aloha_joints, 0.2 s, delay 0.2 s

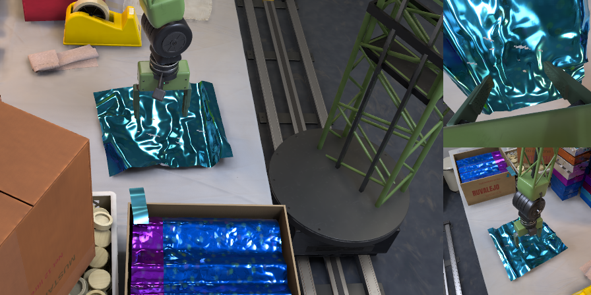R joints 13 72 120 -1 -12 103, 663 -140 791, 0 0 -100, 91 -42 0, 104. Torso joints 938. Base. Camera 1251 702 1821, -47 -49 -74, -81 58 13
[0.230, 1.249, 2.099, -0.017, -0.204, 1.792, 1.00, 0.938, 0.000, 0.000, 0.000]

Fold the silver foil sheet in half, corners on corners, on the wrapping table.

[0.191, 1.248, 2.083, -0.021, -0.186, 1.835, 1.00, 0.938, -0.012, -0.020, 0.001]
